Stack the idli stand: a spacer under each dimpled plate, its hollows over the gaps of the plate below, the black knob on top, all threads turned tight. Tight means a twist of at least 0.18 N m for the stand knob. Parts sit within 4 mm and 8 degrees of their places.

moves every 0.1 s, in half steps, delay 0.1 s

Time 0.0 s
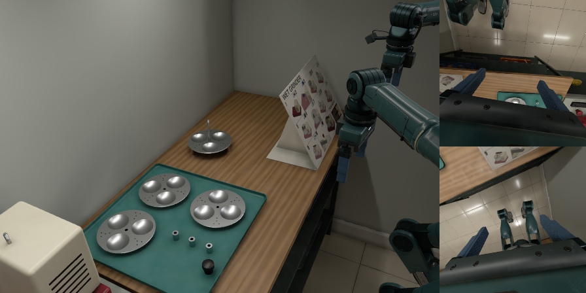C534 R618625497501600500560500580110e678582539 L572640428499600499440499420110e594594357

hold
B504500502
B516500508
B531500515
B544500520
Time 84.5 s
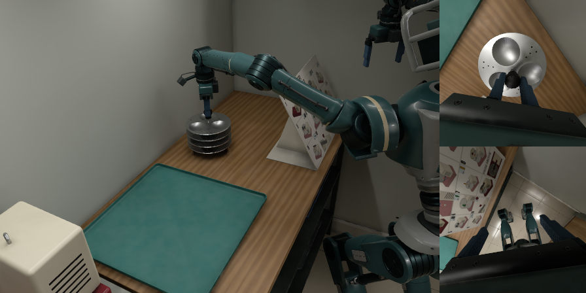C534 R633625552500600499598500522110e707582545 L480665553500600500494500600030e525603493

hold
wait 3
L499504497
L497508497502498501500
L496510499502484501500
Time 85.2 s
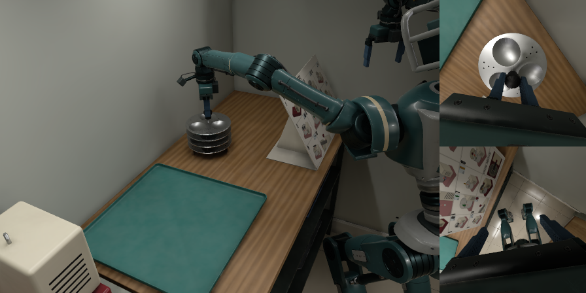C534 R633625552500600499598500522110e707582545 L480665553500600500494500600030e525603493

L500508500500470500500
L500508500500462500500
L500508500500462500500
L500508500500462500500
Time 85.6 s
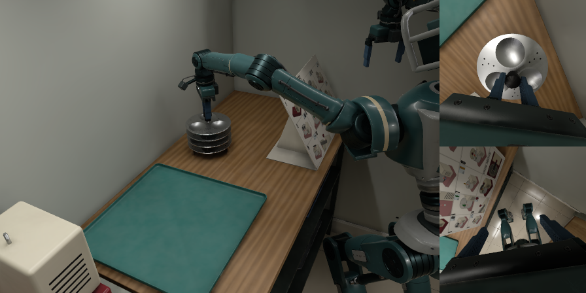C534 R633625552500600499598500522110e707582545 L480667552499600500468499595030e525603493

L500508500500464500500
L500508500500478500500
L500508500
L500506500
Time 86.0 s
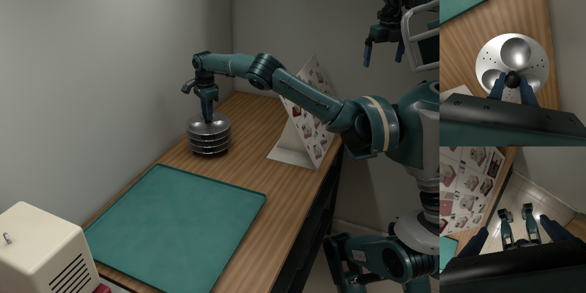C534 R633625552500600499598500522110e707582545 L480669552499600500453500588030e526603494

hold
hold
L500506500500546500500
L500506500500590500500
L501506498501608498500
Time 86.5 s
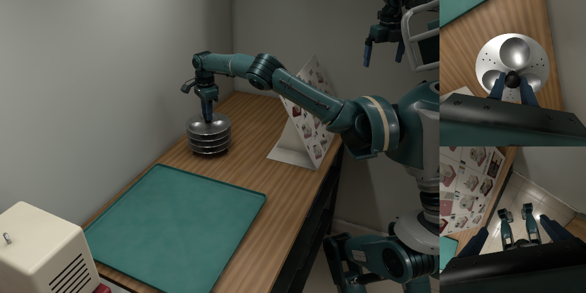C534 R633625552500600499598500522110e707582545 L480669553499600500465500594030e525603494

L501506498501610498500
L501504498500610500500
L501506498500608500500
L501506498501608498500
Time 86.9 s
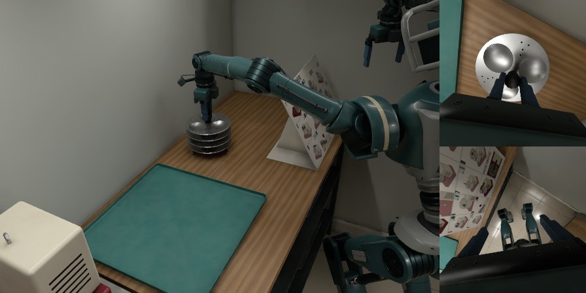C534 R633625552500600499598500522110e707582545 L480669553499600500543500590030e524605492

L501506496499610497500
L499506496498610499500
L499504496500610500500
L499504496498610499500
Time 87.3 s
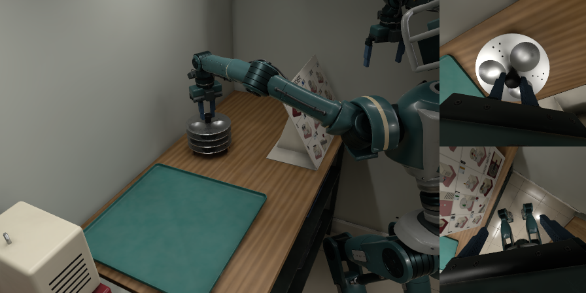C534 R633625552500600499598500522110e707582545 L480669553500600500595500531030e522607491

L497506497498608499500
L497504497500608500500
L497504497500608500500
L497504497500610500500e491514495
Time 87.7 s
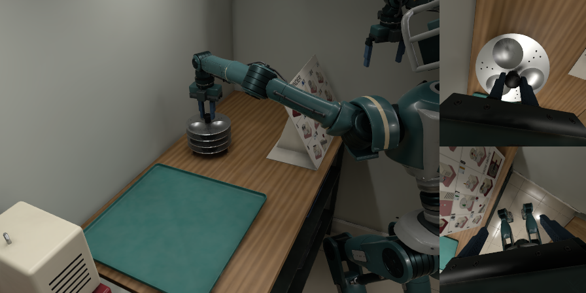C534 R634625552500600499598500522110e707582545 L480669553500600500588500452030e521609490

L496504499500610500500
L496504499499608502500
L498504499499608502500
L498504499500610500500
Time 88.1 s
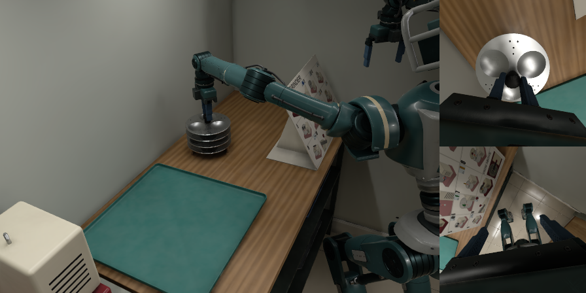C534 R633625552500600499598500522110e707582545 L480669552500600500526500403030e520611489

L498504499500610500500
L497504501500608500500
L497504501500600500500
L499504502500564500500e496510499
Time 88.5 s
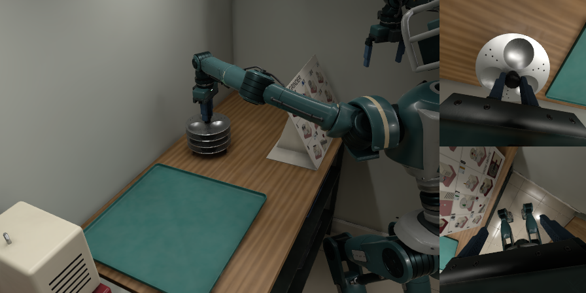C534 R633625552500600500598500522110e707582545 L480669552500600500447500415030e520612489

L499504502
L499504502500506500500
hold
hold
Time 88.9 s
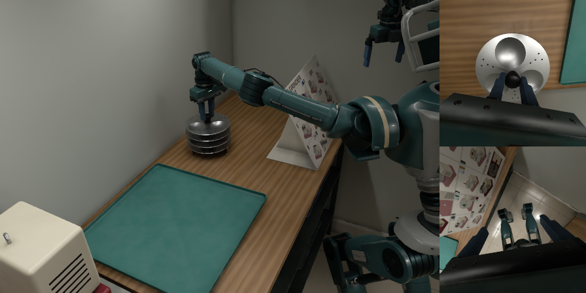C534 R633625552500600499598500522110e707582545 L480669552500600500426500433030e519613488

L499504502500500500512
hold
hold
hold
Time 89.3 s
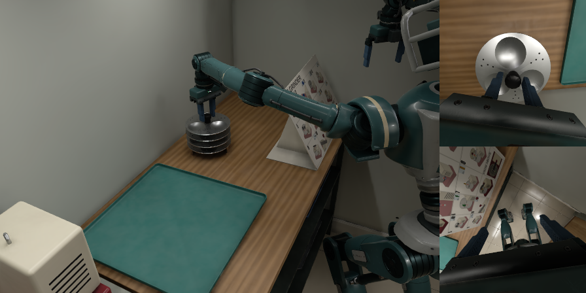C534 R633625552500600499598500522110e707582545 L480670553500600500426500433042e519613489

L500500500500494500500
L500498500500454500500
L500496500500412500500
L500496500500394500500
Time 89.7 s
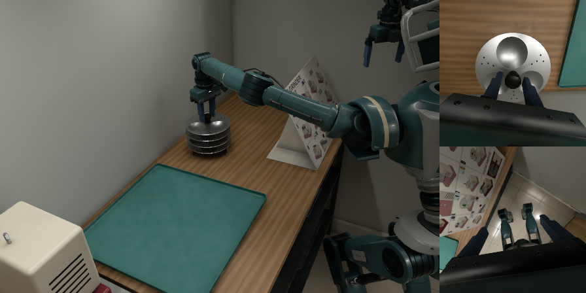C534 R633625552500600499598500522110e707582545 L480670552500600500437500423042e519613489

L500498500500392500500
L500500500500392500500
L500502500500390500500e500498500
L500500500500390500500
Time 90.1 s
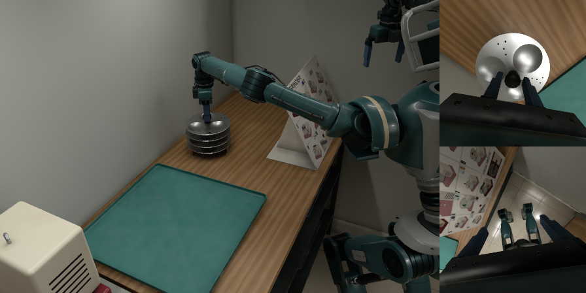C534 R633625552500600499598500522110e707582545 L480669552500600500512500401042e520611489

L500500500500390500500
L502500501500390500500
L502500501500392500500
L500500500500392500500
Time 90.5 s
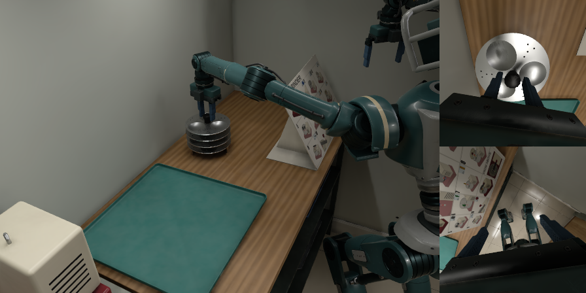C534 R633625552500600499598500522110e707582545 L480669552500600500587500451042e521609490

L500500500500390500500
L500500500500390500500e503496503
L500500500500392500500
L500500500500390500500
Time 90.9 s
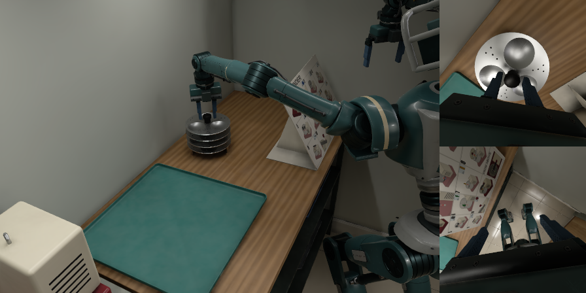C534 R633625552500600499598500522110e707582545 L480669552500600500598500522042e522608491

L500500500500390500500
L500500500500392500500
L500500500500392500500
L500500500500390500500
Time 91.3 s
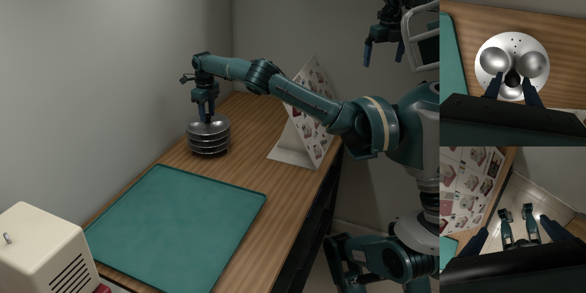C534 R633625552500600499598500522110e707582545 L480669552500600500550500587042e523606492

L500500500500390500500
L500500500500390500500e504494506
L500500500500390500500
L500500500500392500500
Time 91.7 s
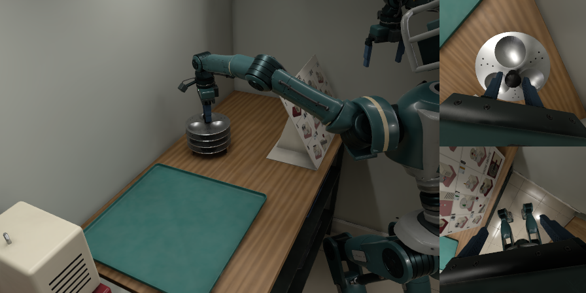C534 R633625552500600499598500522110e707582545 L480669552500600501469499595042e525603493

L500500500500392500500
L500500500500390500500
L500500500500398500500
L500500500500438500500
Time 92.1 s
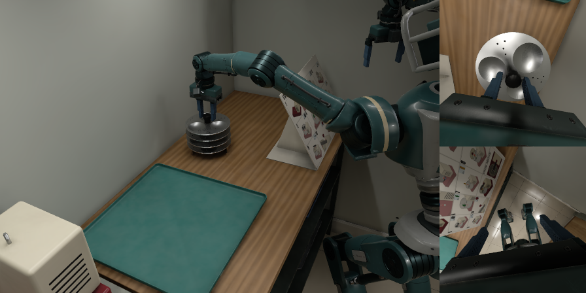C534 R633625552500600499598500522110e707582545 L480669552499600500409499541042e528601495

L500500500500478500500
hold
L500500500500500500460
L500500500500500500460
